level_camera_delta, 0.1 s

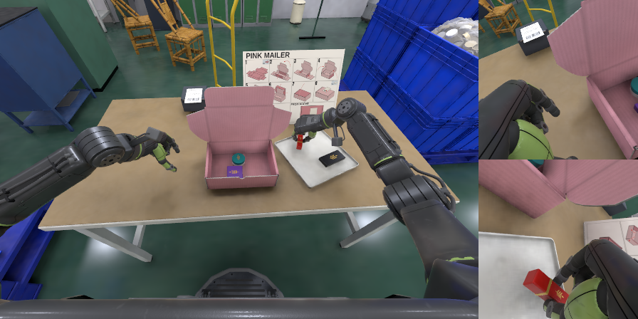R 247 550 530, 7 97 24, -95 -1 30, 6, tips 15 32 124, 17 61 125, 7 45 63, -10 41 57, -22 41 52. L -200 457 358, 34 94 2, 6 0 -100, 37, tips 15 -11 124, 15 -83 125, 6 -44 75, -10 -40 66, -22 -39 59. Base. Head 0 52. Camera 1394, 0 79 61, 100 0 0

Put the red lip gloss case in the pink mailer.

R500459498500500500494t502516495i502485495m500500500r500500500l500501499 L500500500500500500501t500501500i500499500m500500500r500500500l500500500 B500500500 E501500
